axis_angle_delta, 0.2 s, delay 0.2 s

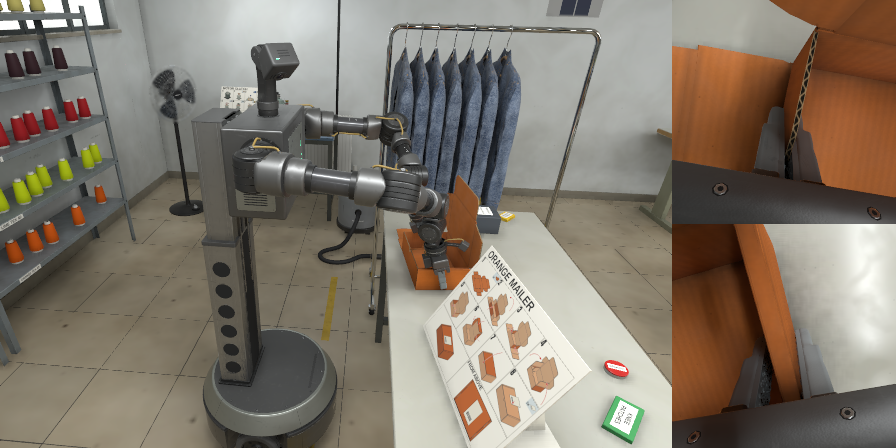R 620 -123 25, 27 5 -96, 10 -99 -2, 21. L 611 125 24, 44 4 -90, 8 -100 0, 3. Base. Camera 376 -1265 795, -8 89 -45, 99 10 2

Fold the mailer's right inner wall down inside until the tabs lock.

right position: 0.2 -0.7 -0.1; rotation: -0.93 0.13 -0.34 1.1; gripper: 0.0
left position: 0.1 0.1 -1.1; rotation: 0.16 -0.92 -0.35 0.8; gripper: 0.0
base: 0.0 0.0 0.0
